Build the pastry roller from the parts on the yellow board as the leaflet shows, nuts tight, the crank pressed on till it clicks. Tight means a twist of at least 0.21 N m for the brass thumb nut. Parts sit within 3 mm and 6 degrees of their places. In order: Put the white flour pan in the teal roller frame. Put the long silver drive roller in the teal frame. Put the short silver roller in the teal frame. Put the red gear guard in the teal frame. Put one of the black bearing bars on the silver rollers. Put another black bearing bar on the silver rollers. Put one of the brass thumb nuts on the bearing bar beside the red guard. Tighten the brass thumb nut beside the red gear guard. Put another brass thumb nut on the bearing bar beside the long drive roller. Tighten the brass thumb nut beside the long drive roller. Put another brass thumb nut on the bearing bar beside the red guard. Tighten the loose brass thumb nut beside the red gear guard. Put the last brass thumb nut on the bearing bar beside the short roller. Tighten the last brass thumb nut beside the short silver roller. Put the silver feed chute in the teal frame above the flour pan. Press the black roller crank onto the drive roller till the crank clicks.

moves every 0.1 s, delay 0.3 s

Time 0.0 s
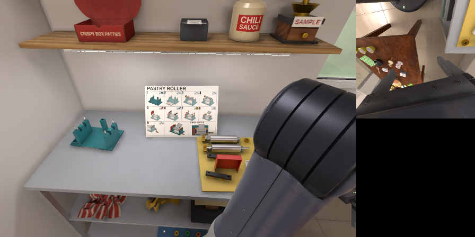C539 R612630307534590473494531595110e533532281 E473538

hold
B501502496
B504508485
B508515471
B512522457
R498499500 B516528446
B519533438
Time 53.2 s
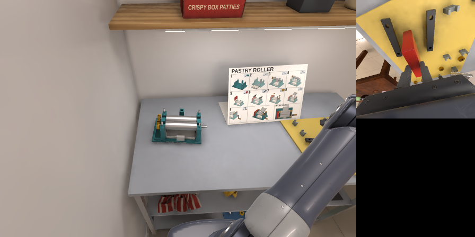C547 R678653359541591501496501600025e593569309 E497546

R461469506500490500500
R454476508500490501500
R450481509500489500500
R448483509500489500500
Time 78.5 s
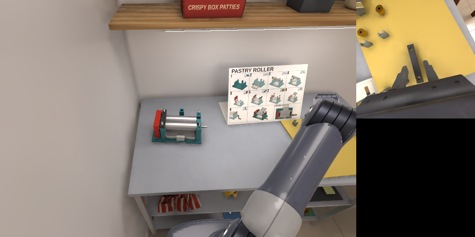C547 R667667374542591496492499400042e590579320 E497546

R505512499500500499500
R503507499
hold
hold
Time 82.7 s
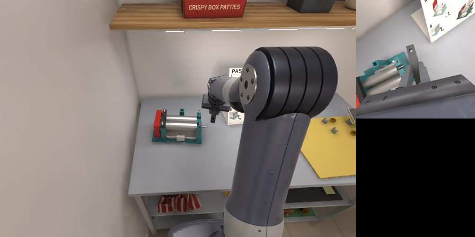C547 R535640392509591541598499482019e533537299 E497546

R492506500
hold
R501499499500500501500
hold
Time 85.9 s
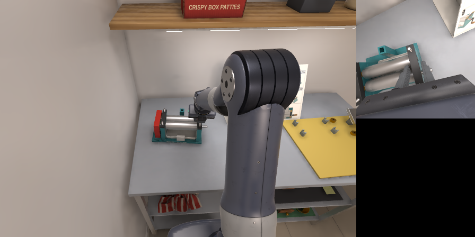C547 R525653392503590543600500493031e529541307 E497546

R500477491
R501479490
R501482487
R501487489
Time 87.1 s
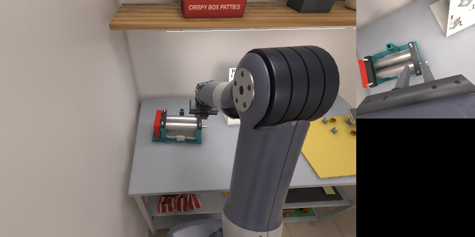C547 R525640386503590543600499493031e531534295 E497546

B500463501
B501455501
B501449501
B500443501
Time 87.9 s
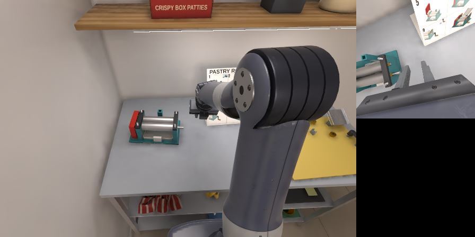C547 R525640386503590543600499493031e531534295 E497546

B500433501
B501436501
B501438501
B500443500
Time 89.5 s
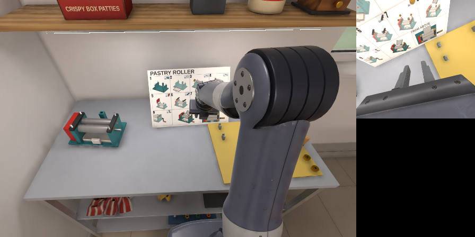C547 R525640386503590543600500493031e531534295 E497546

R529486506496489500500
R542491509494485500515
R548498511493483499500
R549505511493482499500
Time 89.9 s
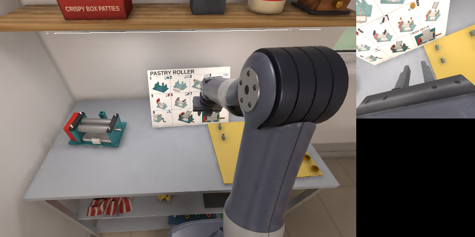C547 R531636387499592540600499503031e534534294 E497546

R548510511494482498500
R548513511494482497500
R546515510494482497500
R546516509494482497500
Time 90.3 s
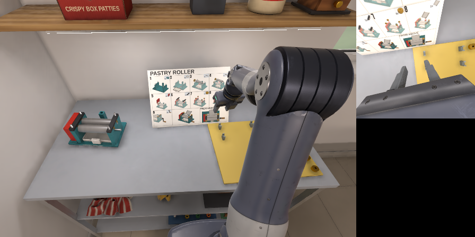C547 R552638392491595529596500530046e543539303 E497546

R545518509495482496500
R545519510495482496500
R545521510495482495500
R545522509495482495500
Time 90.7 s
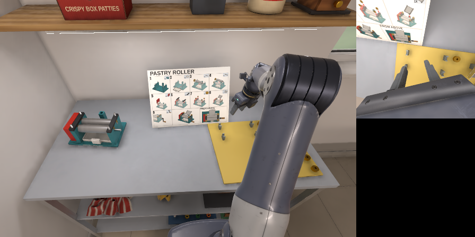C547 R572645397488598517584500555046e554549315 E497546

R545524509495483495500
R546526510496483494500
R543528509497483494500
R539529508497483494500
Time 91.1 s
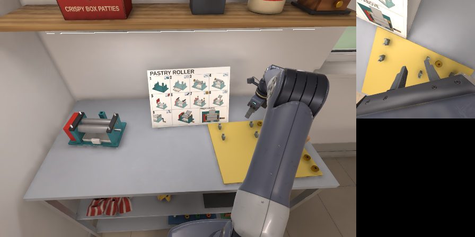C547 R592655401491599506566501575046e565564326 E497546

R527525506498487495500
R514519503499492497500
R506509500500496498500
hold
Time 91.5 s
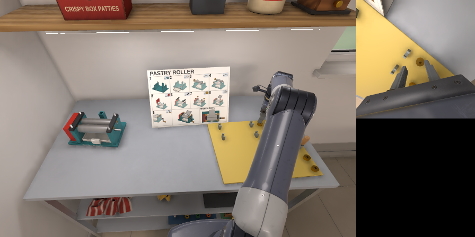C547 R607666404498600500547501588046e571578332 E497546

hold
R499499500
R499501500
R498507501
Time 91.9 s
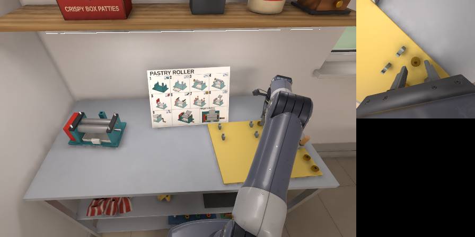C547 R610670405500600499542501591046e573583334 E497546

R498512501
R499514500
R499513499
R499507499
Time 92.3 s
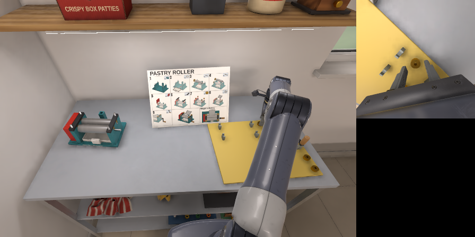C547 R609673405500600499543501590046e573585335 E497546

hold
R500500499
R500500499500500500460
R500499499500500500460
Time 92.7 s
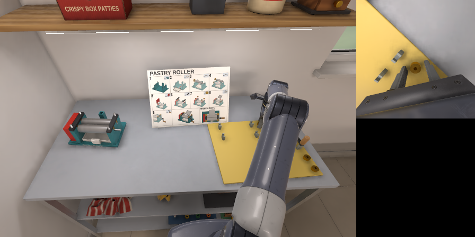C547 R609677405500600499543501590046e573587336 E497546

R500499499500500500460
hold
hold
R499499499501500500461
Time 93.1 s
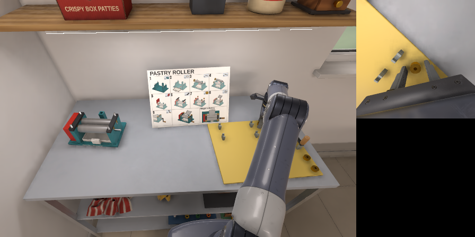C547 R609677405500600499543501590046e573587336 E497546

hold
R500499499500500500500
hold
hold
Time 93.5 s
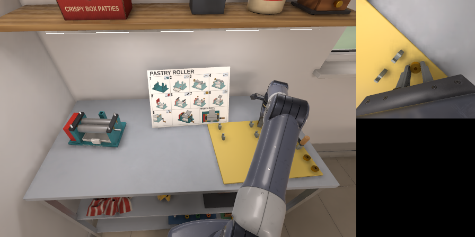C547 R609677405500600500543500590027e573587336 E497546

hold
hold
R499499499
hold
hold
R499499499
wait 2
R499490499
R499480498
R497470493
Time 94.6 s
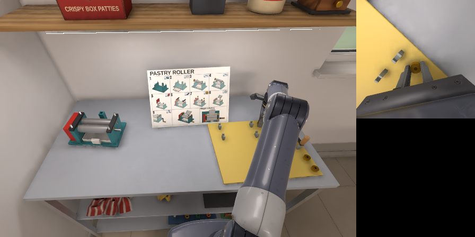C547 R609677405500600500543500590027e573587336 E497546

R494465488
R493471485
R492484485
R495494490
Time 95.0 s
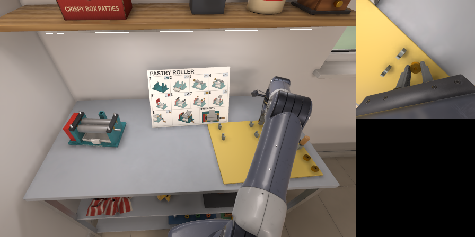C547 R608668404500600500543500590027e571578332 E497546

R498497496
hold
hold
B500503500
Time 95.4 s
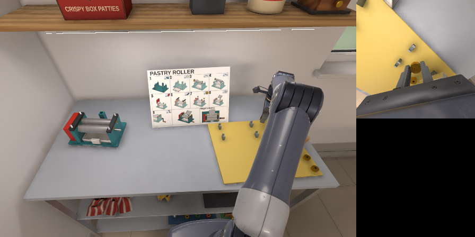C547 R606661399500600500543500590027e570571329 E497546

B500513500
B500527500
B499540500
B499550500
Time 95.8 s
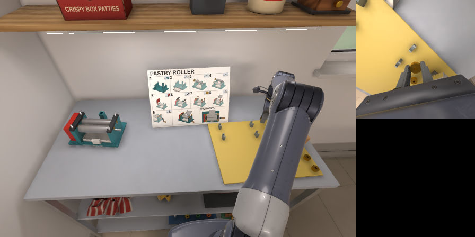C547 R605662399499600500543501590027e569572329 E497546

B500556500
B500560500
B499559500
B499555500
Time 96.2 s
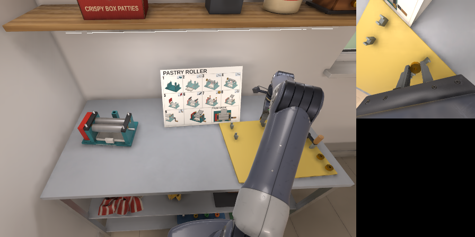C547 R605661399500600500543500590027e569571329 E497546

B500548500
B500538500
B500527500
B500513501
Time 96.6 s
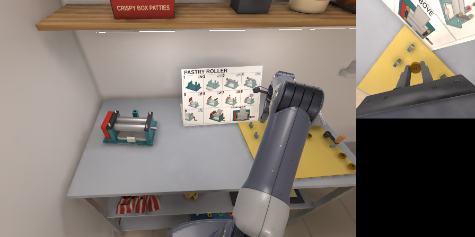C547 R606661399500600500543500590027e571571329 E497546

hold
hold
hold
hold
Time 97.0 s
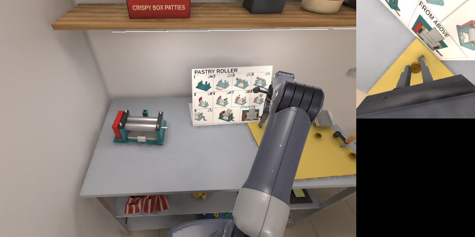C547 R606661399500600500543500590027e570571329 E497546

hold
hold
R492493498500499500500
R483487497500497500500
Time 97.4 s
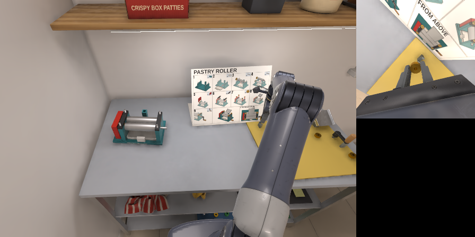C547 R606661399500600500543500590027e570572329 E497546

R469483496500495500500
R457482495500494500500
R449483494500494500500
R447485493500493500500
R446487493500493500500
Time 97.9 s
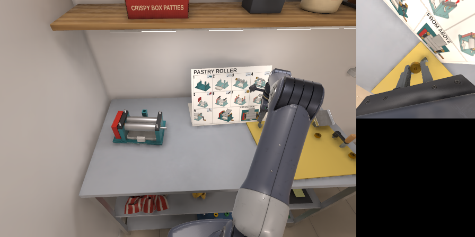C547 R596656398500600500538500593027e562563326 E497546

R446488493500493501500
R446490493500493501500
R446490494500493500500
R446491494500493500500
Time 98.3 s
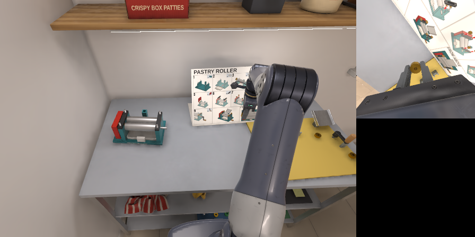C547 R573650396501600500528500596027e550554322 E497546

R446492493500493501500
R446492493499492501500
R446492493499492500500
R445493493500493500500
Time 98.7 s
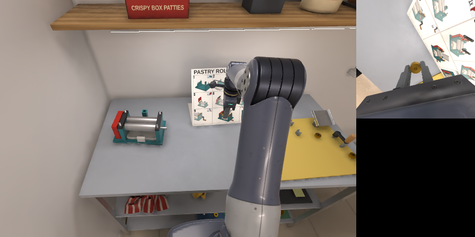C547 R552647394501600500519500598027e542550319 E497546

R446493493500493501500
R446494494500492501500
R446494494500492500500
R446495494500492500500
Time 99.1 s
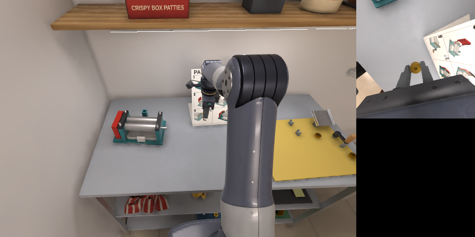C547 R525644391501600499506500600027e529547316 E497546

R445495493500493501500
R446495493500493501500
R447496493500493501500
R446497493500492501500
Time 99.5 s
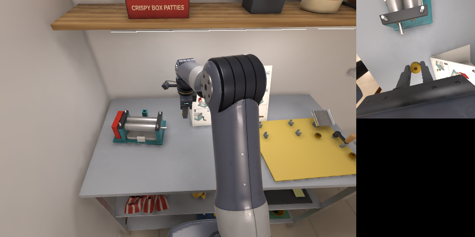C547 R500642389501600499494501600027e519548315 E497546

R445497494500492500500
R446497494500493500500
R447498493501493501500
R447499493501493501500
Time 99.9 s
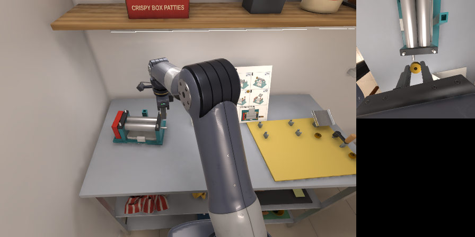C547 R479640387500600499484501599027e511550315 E497546

R446500493500493500500
R448502494500493500500
R452505494500494501500
R465507495500495501500
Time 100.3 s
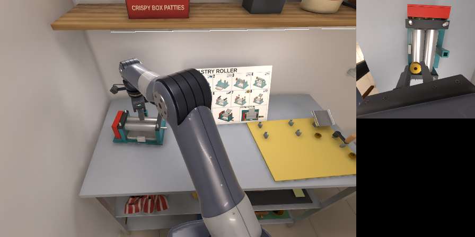C547 R452640384501600500472500596027e495559317 E497546

R478509497500496501500
R491505499
R498501499
hold
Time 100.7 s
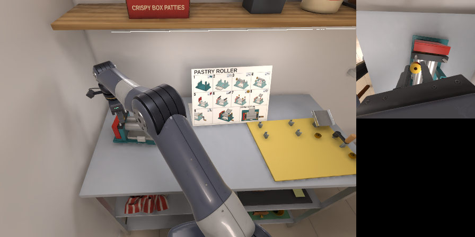C547 R435642382501600500465501593027e487568318 E497546

hold
hold
hold
R502498499
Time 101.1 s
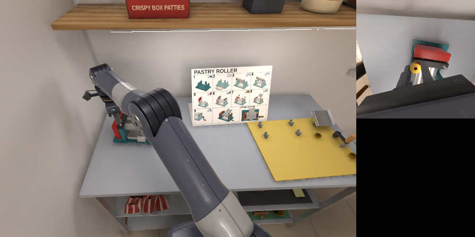C547 R432644382500600500463500593027e485570318 E497546

hold
R502499499
hold
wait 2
R501501500
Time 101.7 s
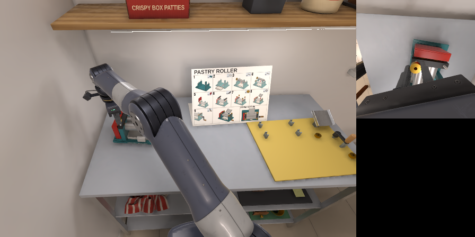C547 R432644382500600500463500593027e486569318 E497546

R502503501
R502505500
R501506499
R501506499
R501506499
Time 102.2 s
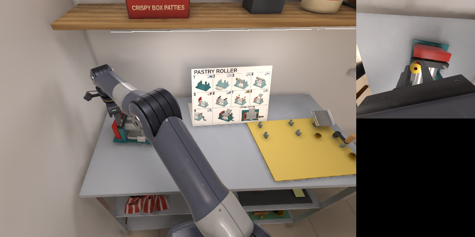C547 R433645383500600500463500593027e486570319 E497546

R501505499
R501504499500503500500
R502502499500522500500
R502501500500544500500
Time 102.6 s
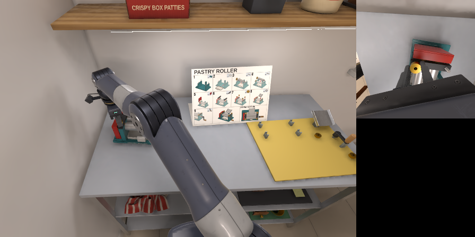C547 R432649383500600500463500593027e485571319 E497546

R502501500500553500500
R502501500500555500500
R502501499500555500500
R502501499500555500500
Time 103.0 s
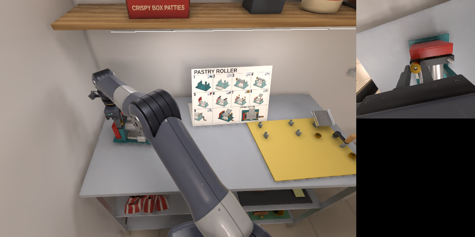C547 R432649383500600500516500599027e485571319 E497546

R502501499500556500500
R502501499500556500500
R502501499500555500500
R502501499500554500500
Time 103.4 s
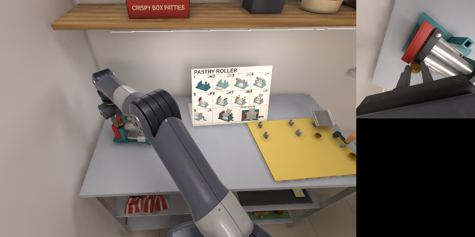C547 R433649383500600500584500555027e485571319 E497546

R502501499500555500500
R502500499500556500500
R502500499500556500500
R501500499500555500500
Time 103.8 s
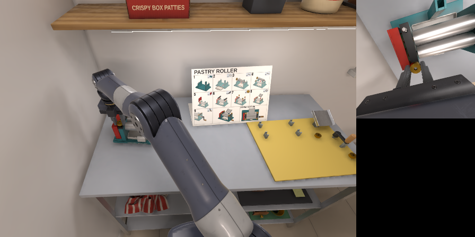C547 R433649383500600500597500476027e485571319 E497546

R501500499500554500500
R501500500500555500500
R501500500500555500500
R501500500500554500500
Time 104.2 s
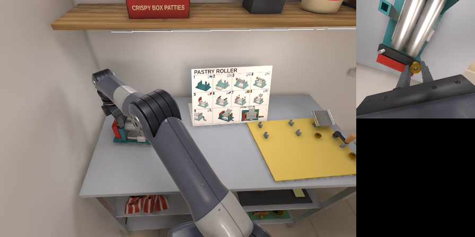C547 R432649383501600500547499412027e485571319 E497546

R501500500501555500500
R501500500501551500500
R501500500500531500500
R501500500500511500500
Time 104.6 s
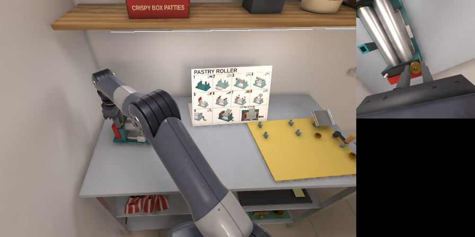C547 R432649383501600500476500403027e485571320 E497546

hold
hold
R501500500501499500510
R501500500501499500506
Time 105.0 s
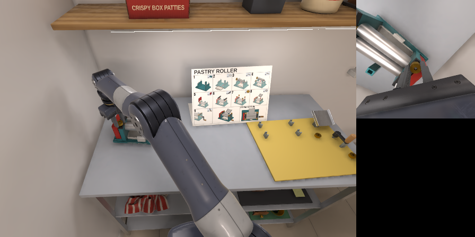C547 R432649383501600499441500420027e485571320 E497546

hold
R501499499
R501499499500496500500
R501499499500478500500
